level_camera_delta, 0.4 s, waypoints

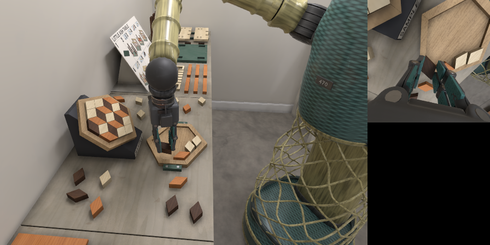R -57 500 590, -1 100 -1, 97 1 23, 30. Base. Camera 584, 0 58 81, 100 0 0

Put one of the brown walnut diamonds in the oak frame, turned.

R543518541501480499491
